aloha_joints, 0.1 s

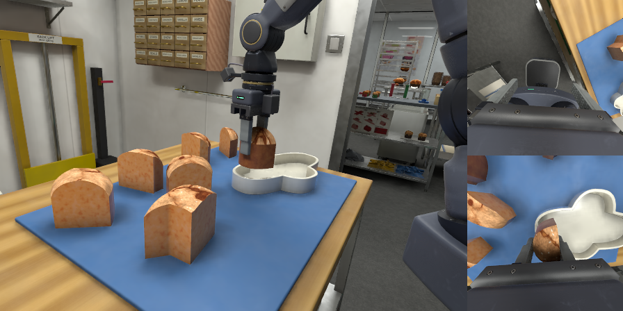R joints 15 14 -47 108 0 46 2, 251 -523 110, -1 1 -100, -88 -48 0, 43. L joints -49 21 -4 90 -13 83 48, 349 -9 317, 0 0 -100, 0 -100 0, 110. Torso joints 541. Base. Camera 534 0 281, -40 -86 -31, -92 39 7
[-0.849, 0.373, -0.068, 1.580, -0.222, 1.445, 0.839, 1.00, 0.257, 0.236, -0.818, 1.884, -0.006, 0.800, 0.043, 0.39, 0.541, 0.000, 0.000, 0.000]

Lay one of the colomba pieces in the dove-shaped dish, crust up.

[-0.849, 0.372, -0.068, 1.581, -0.223, 1.445, 0.840, 1.00, 0.295, 0.251, -0.817, 1.883, 0.022, 0.773, 0.014, 0.37, 0.541, 0.000, 0.000, 0.000]
